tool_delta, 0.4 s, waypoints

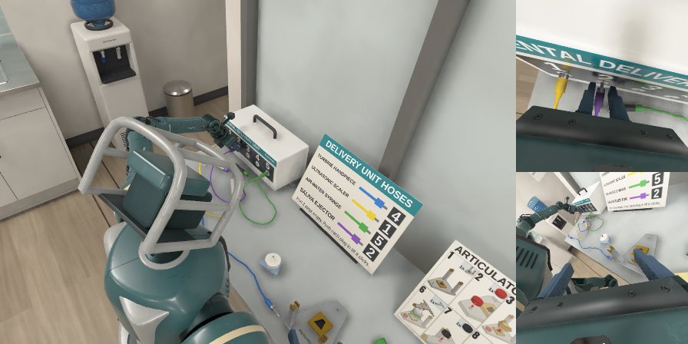R 150 785 301, -12 41 91, 91 41 -6, 110. L -71 954 1186, 44 82 36, 60 2 -80, 24. Base. Camera 1035, 2 68 73, 100 -3 0

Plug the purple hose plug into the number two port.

R500500500 L493500497500501500500 B500500501
